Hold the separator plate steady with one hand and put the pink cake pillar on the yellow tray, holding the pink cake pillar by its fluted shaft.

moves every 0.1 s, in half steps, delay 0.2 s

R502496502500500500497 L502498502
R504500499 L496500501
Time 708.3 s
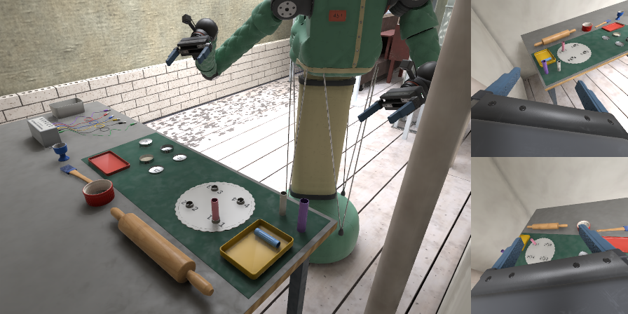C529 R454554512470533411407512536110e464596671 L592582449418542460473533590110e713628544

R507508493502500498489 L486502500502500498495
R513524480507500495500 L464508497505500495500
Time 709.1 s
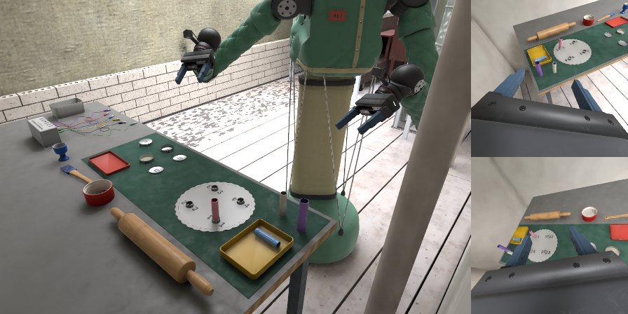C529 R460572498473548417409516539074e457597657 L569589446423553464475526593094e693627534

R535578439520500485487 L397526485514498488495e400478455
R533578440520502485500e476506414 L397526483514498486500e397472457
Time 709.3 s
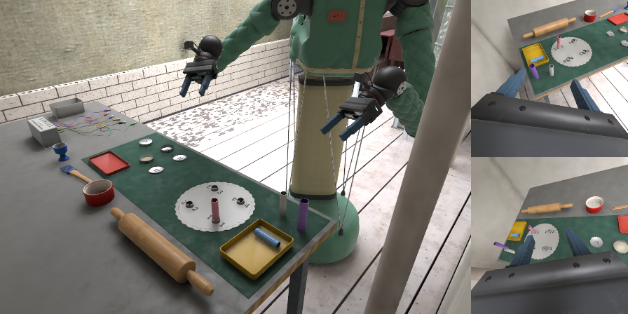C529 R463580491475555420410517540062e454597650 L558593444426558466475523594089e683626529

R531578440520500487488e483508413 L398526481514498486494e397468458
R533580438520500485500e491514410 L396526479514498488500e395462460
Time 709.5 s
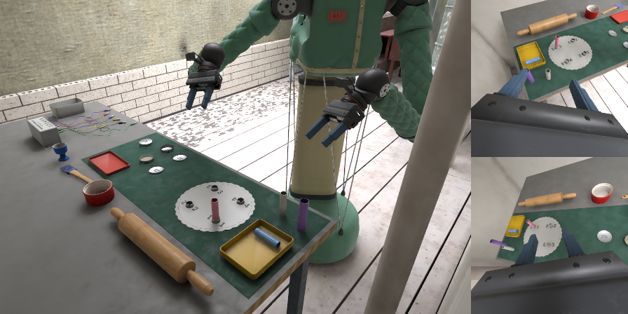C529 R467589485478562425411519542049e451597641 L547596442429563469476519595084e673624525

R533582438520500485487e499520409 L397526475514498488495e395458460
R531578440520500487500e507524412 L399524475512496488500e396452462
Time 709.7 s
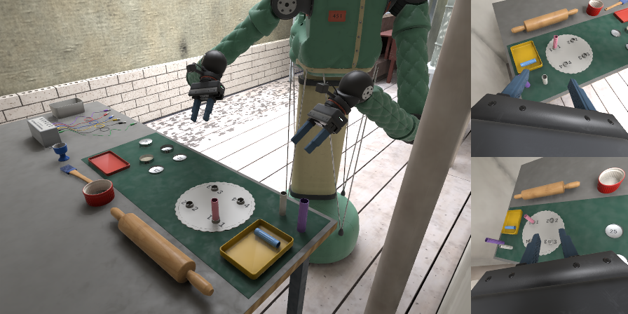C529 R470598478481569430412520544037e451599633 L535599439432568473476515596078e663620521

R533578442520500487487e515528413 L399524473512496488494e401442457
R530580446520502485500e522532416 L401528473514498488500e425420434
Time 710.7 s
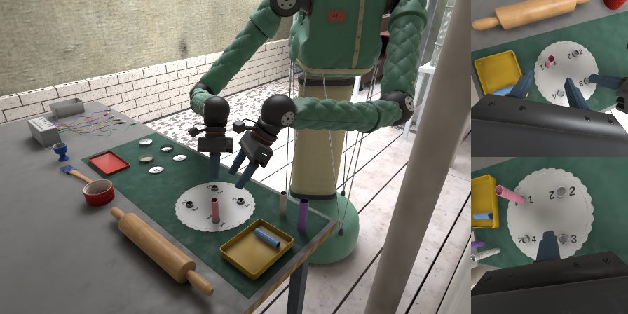C529 R480634457496588453417524551000e459610605 L496616427448584485474501597063e632591500

hold
hold
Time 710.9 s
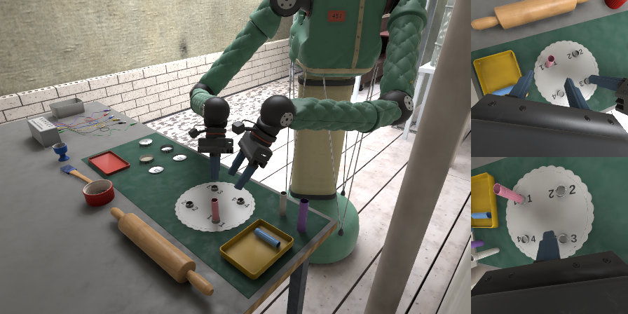C529 R480634457496588453417523551000e459610605 L496616427448584486474500597063e632591500

hold
hold
R501492504 L501492504
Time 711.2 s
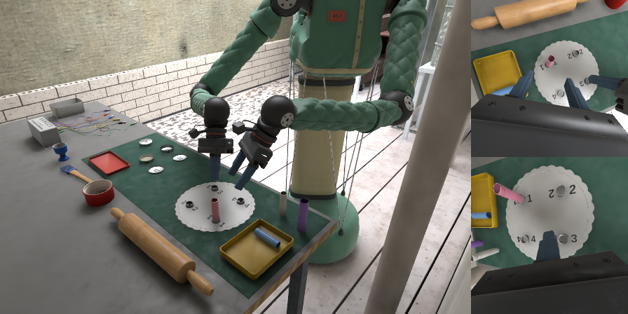C529 R480634457496588453417523551000e459610605 L496616427448584486474500597063e632591500

hold
L504494503
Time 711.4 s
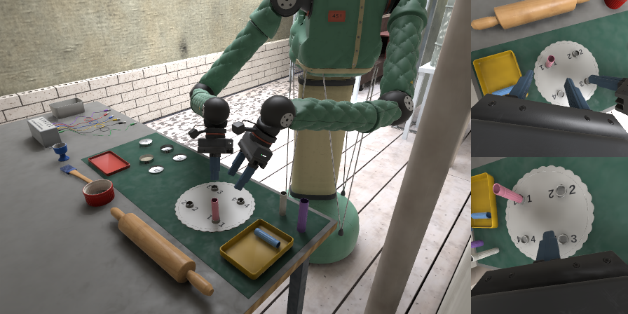C529 R480634457496588453417523551000e459610605 L496616428448584486474500597063e632591500

hold
hold
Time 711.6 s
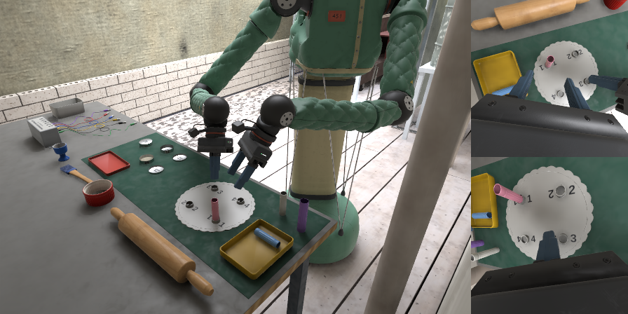C529 R480634457496588453417523551000e459609605 L496616428448584486474500597063e632591500

R502508500 L496504501e484486496
R503522496 L490514499500500500496e481480493
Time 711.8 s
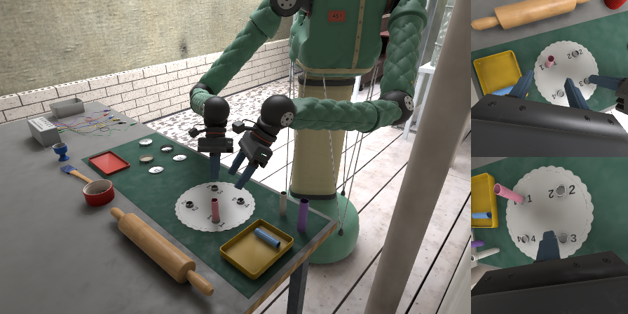C529 R480634457496588453417523551000e459609605 L496616428448584486474500597063e632591500

R501538492 L481532495
R502548488 L471548494500500500493
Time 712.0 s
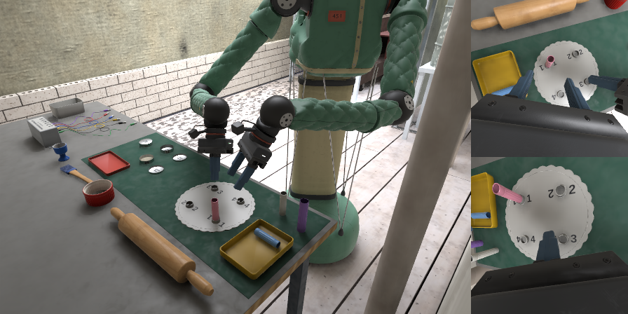C529 R480636457496588454417523551000e460610605 L495618427448584486474500597063e631590500

R501544492e522520491 L461562492e445468502
R501530496 L459566490e441460501
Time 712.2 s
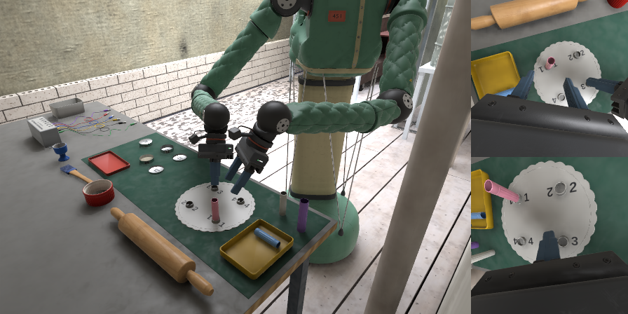C529 R480641455496589454417523551000e461611604 L491623426448584486474500597056e628589500

R502518500498500502500 L463560490500500502500
R504514503 L469552493500500502497
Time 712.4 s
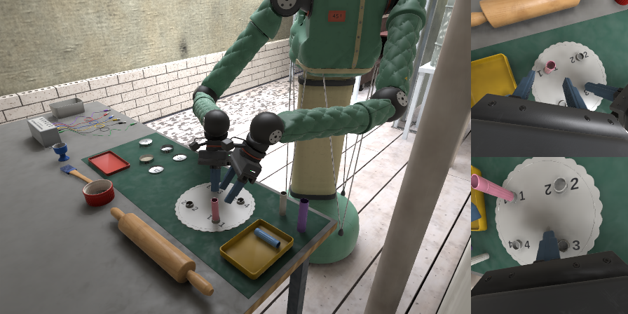C529 R480645455496588454417523551000e463613604 L487630425448584486474500597056e624586500

R504508503 L476538496
L482528497
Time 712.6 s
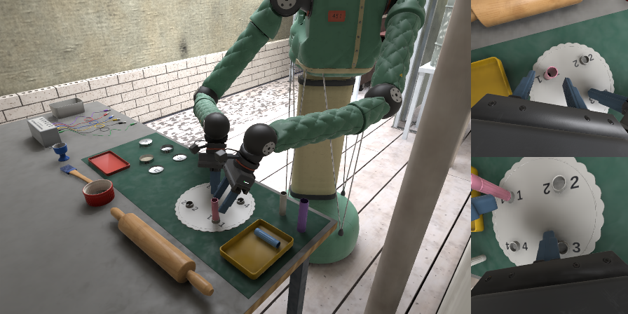C529 R480646455496588452417523551000e463613605 L483636424447584486474500597053e619584501

L492516497e462470500
L498502500500500500500e480460485
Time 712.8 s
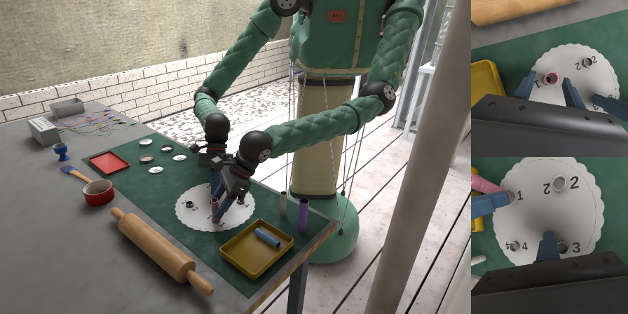C529 R480646455496588452417524551000e463613605 L481640423447584486474500597053e615583503

Le489458476
Le489458478
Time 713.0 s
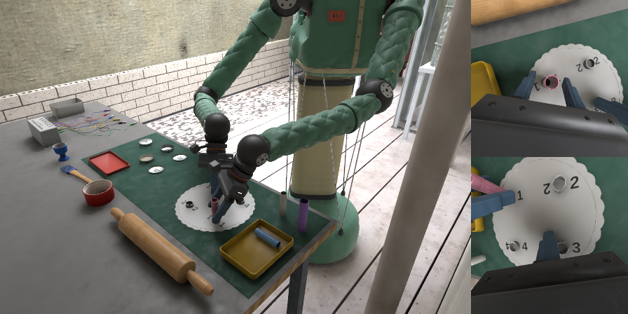C529 R480646455496588452417524551000e463613605 L480641423447584486474500597053e615580501

Le487458482
Le484458484
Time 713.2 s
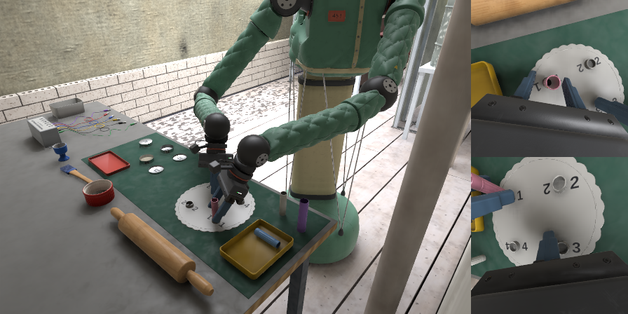C529 R480646455496588452417523551000e463613605 L480641423447584486474500597053e616577498

L502496502e482460487
L498502502e469472502
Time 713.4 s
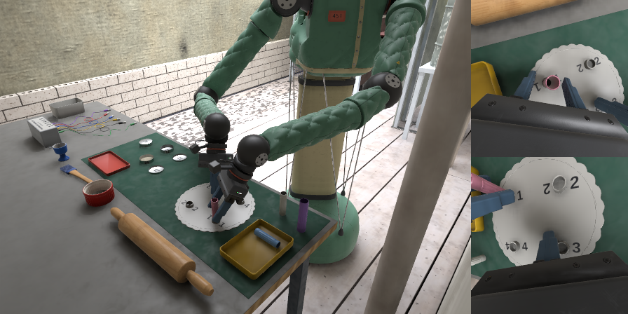C529 R480646455496588452417524551000e463613605 L480641423447584486474500597053e617573495

L494506501
L495506503
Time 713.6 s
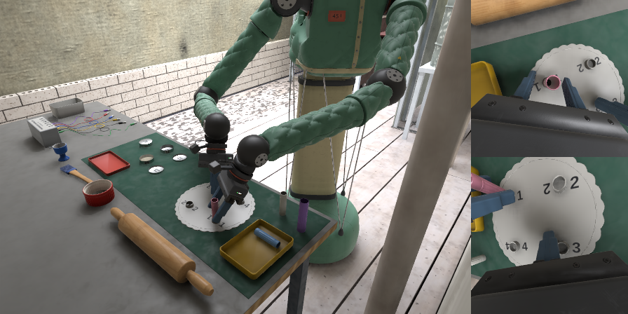C529 R480646455496588452417523551000e463613605 L480641423447584486474500597053e617570493

hold
hold
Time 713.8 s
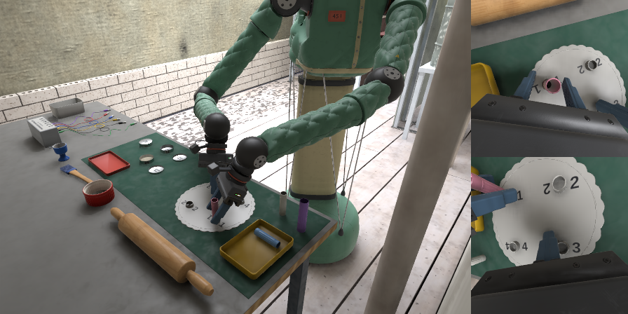C529 R480646455496588452417524551000e463613605 L479643423447584486474500597053e615570494

L506496503500500500460
L504496503500500500460
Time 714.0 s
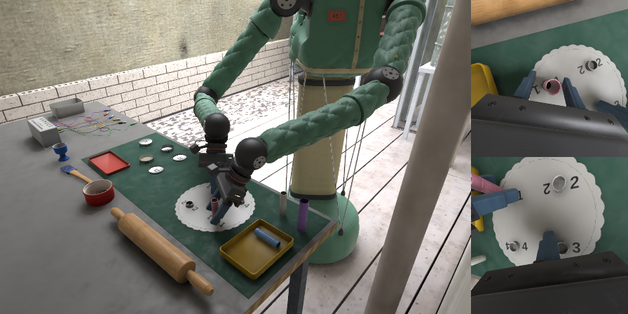C529 R480646455496588452417524551000e463613605 L479643423447584486474500597053e615570494

L504496503500500500460
L501494504500500500475
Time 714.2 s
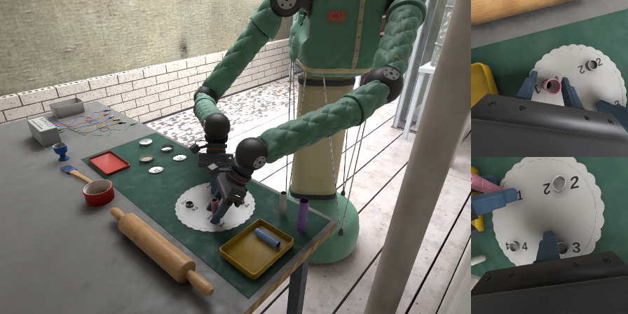C529 R480646455496588452417523551000e463613605 L479643423447584486474500597025e615570494

hold
hold
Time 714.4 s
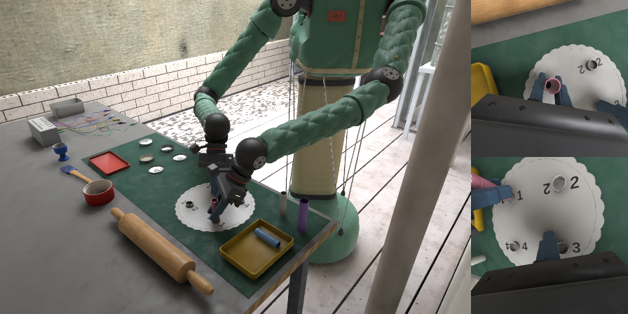C529 R480646455496588452417523551000e463613605 L479643423447584486474500597019e615570494

L504488503
L504482503
L504476503
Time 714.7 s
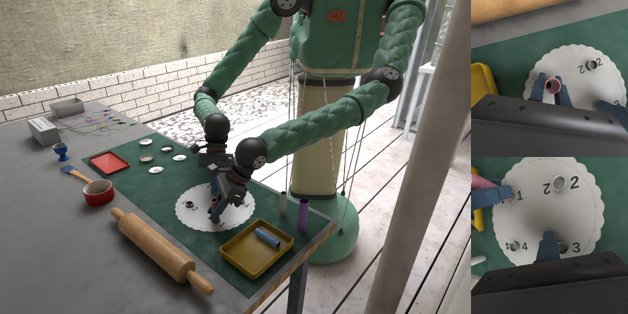C529 R480646455496588452417523551000e463613605 L479643423447584486474500597019e615570494

L504472503
L502462502
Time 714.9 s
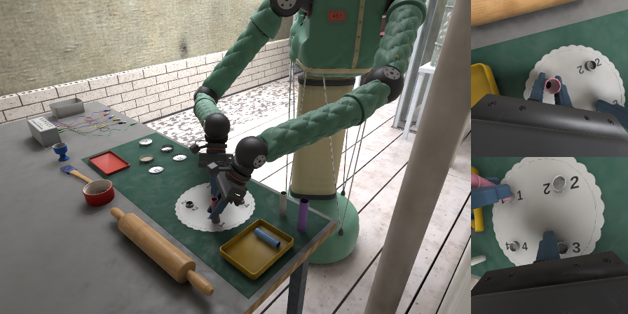C529 R480646455496588452417523551000e463613605 L479641423447584486474500597019e616569493

L502454502
L502458502
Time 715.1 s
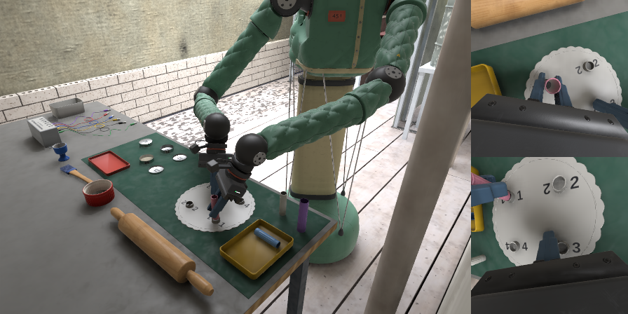C529 R480646455496588452417524551000e463613605 L479638423447584486474500597019e617568492

L504470503
L504482503
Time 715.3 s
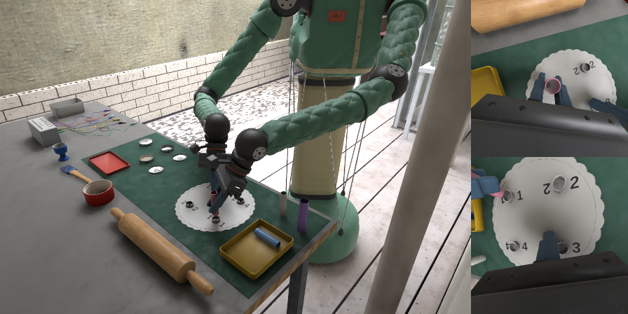C529 R480646455496588452417524551000e463613605 L479634423447584486474500597019e618566491

hold
hold
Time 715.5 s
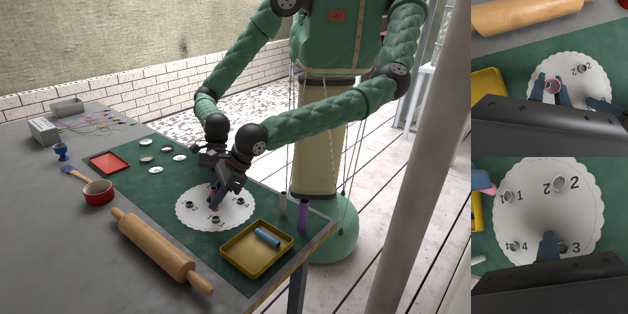C529 R480646455496588452417524551000e463613605 L479632423447584486474500597019e619566490

hold
hold
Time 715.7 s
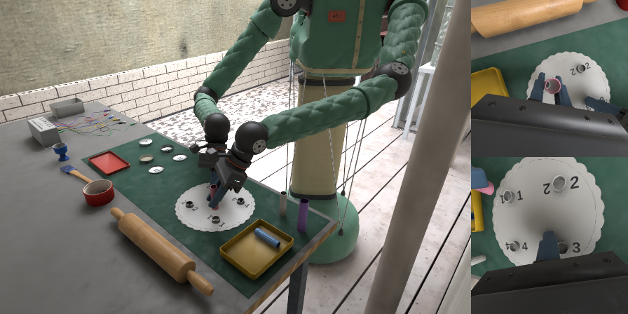C529 R480646455496588452417524551000e463613605 L479632423447584486474500597019e619566490

hold
hold
L504494503
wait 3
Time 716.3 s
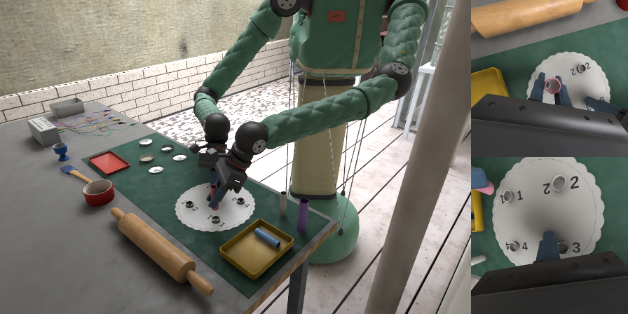C529 R480646455496588452417524551000e463613605 L479631423447584486474500597019e619566490

L509496493500498500500
L517496482500494500500
L527494466500490500500
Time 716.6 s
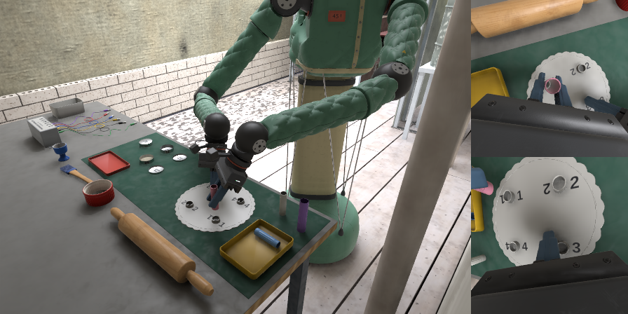C529 R480646455496588452417523551000e463613605 L479631423447584486474500597019e619566490

L538492449500486500500
L548490432500482500500
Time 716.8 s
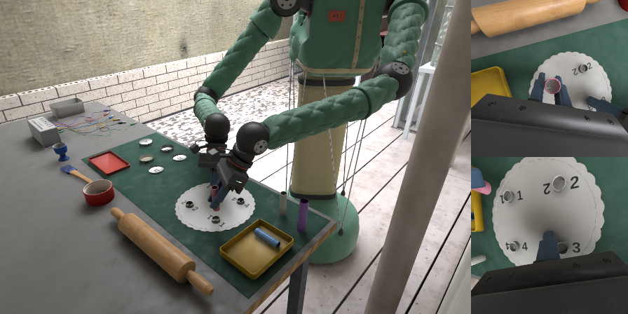C529 R480646455496588452417524551000e463613605 L481631420448584485471499596019e620565489

L556490419498478500500
L559490414498478500500
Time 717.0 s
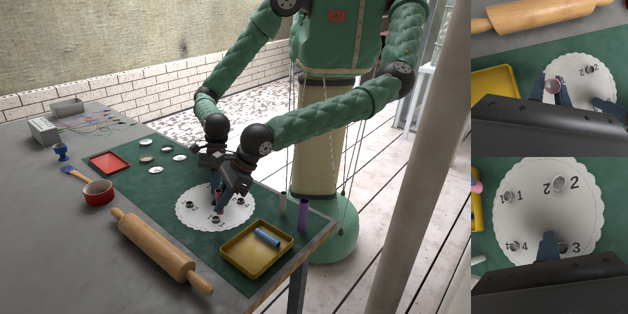C529 R480646455496588452417524551000e463613605 L485631414449584482466499594019e622564488

L561492414500478500500
L558506420500478502500
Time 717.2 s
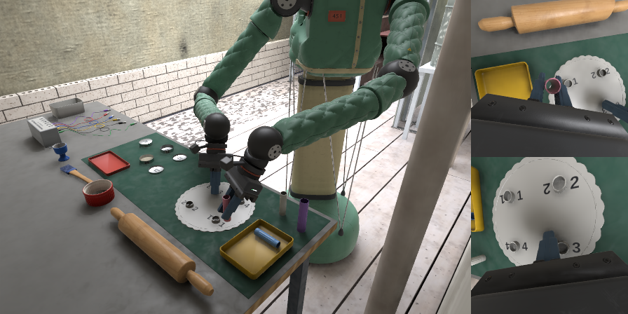C529 R480646455496588452417523551000e463613605 L491630405451584478459500591019e623562487

L553522431498480500500
L534540463498488500500
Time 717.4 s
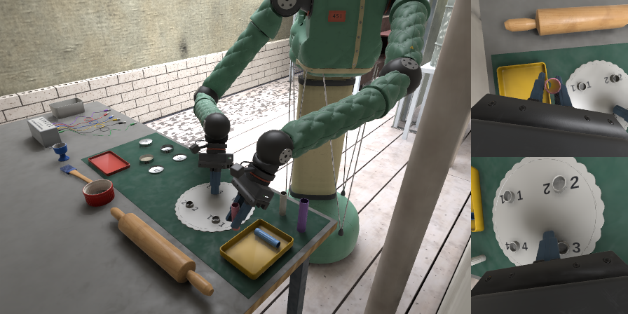C529 R480646455496588452417523551000e463613605 L497630396452584475452499588019e623561486

L516544490
L505536505
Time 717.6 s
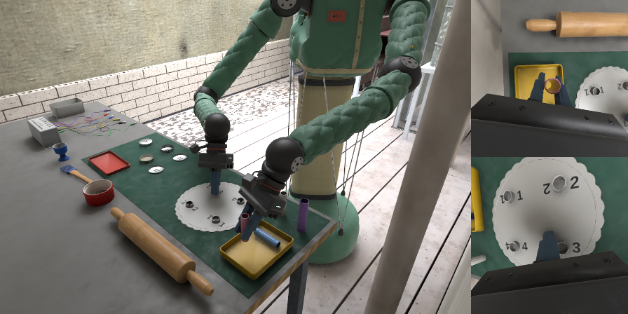C529 R480646455496588452417523551000e463613605 L502634389454584471446500584019e620561487

L503520505
L505510507
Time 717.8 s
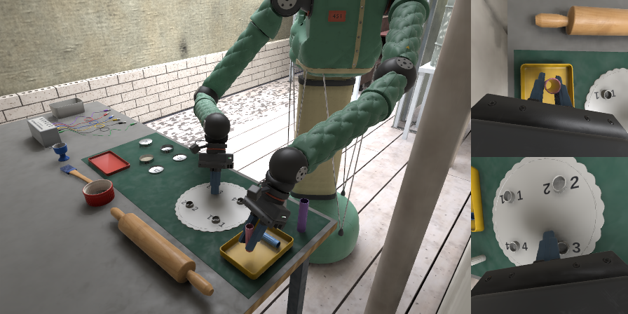C529 R480646455496588452417523551000e463613605 L502639388454584471446500584019e618562489

L505506509
L507500505
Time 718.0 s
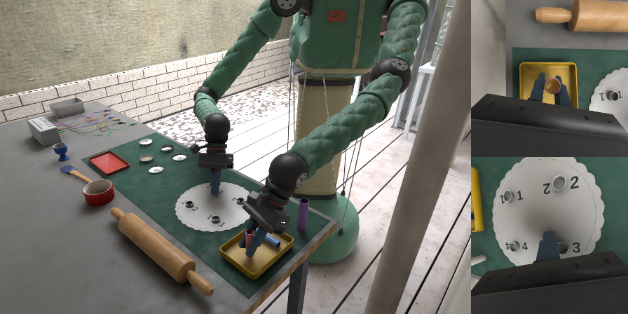C529 R480646455496588452417524551000e463613605 L502642388454584471446500584019e616563490

hold
hold
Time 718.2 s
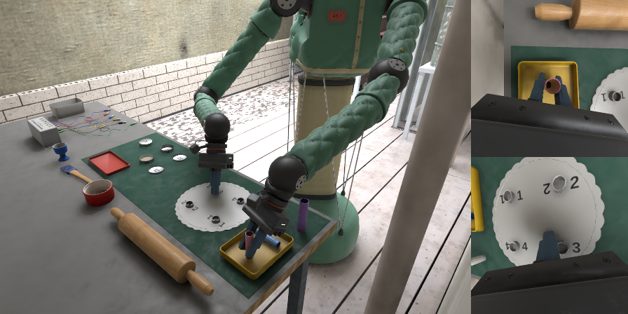C529 R480646455496588452417523551000e463613605 L502643388454584471446500584019e615563491

L507496507500498500533
hold
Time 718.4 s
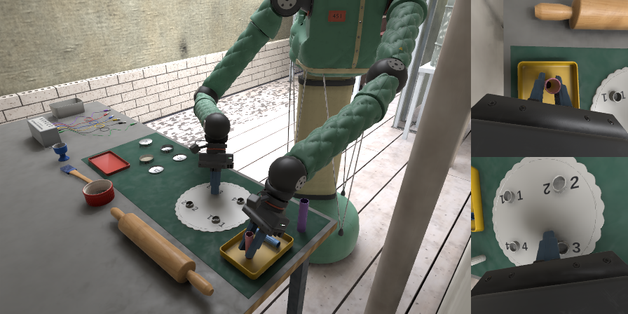C529 R480646455496588452417523551000e463613605 L502643388454584471446500584019e615563491

hold
hold
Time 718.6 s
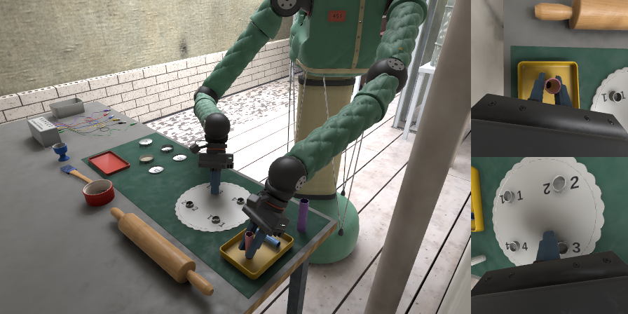C529 R480646455496588452417524551000e463613605 L502643388454584470445500584019e615563491

L505492507
hold
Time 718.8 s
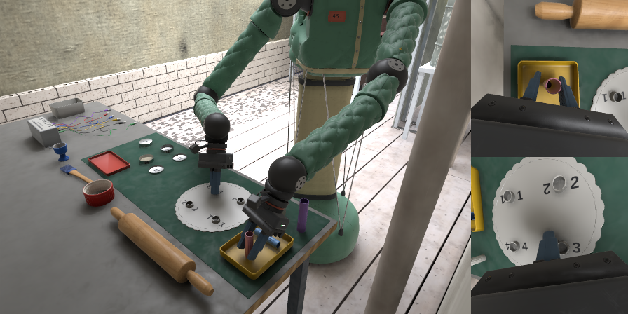C529 R480646455496588452417524551000e463613605 L502643388454584470445500584052e615563491

R504506503 L505490507
R504498503 L505480505
R503488505 L505468505
